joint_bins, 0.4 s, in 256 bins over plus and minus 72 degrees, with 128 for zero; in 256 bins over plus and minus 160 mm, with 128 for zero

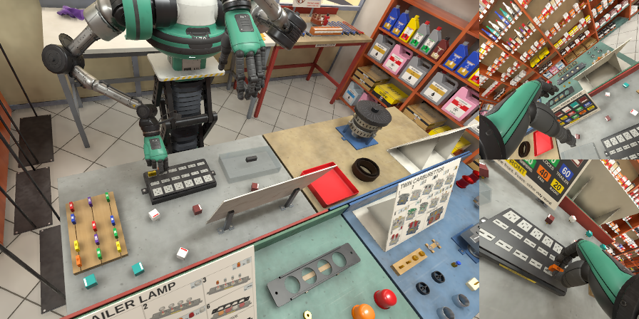R joints -22 50 -25 128 -4 -57 58, 315 -215 70, 4 0 -100, 100 -4 4, 4, tips 14 37 125, 23 56 125, 6 56 125, -10 43 56, -22 42 51. L joints 97 0 -59 76 52 -108 61, 490 -85 554, 0 0 -100, -100 0 0, 96, tips 15 12 123, 21 -106 124, 4 -106 125, -13 -107 122, -28 -104 102. Torso joints 441. Base. Camera 940 -365 871, -52 43 -74, 45 87 19

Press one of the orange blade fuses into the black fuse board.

128 127 127 126 127 130 128 0 128 128 128 128 128 128 128 128 128 128 128 128 128 128 128 128 128 128 128 128 128 128 255 128 128 128 128 128 128 128 128 128 128 128 128 128 128 128 128 128 128 128
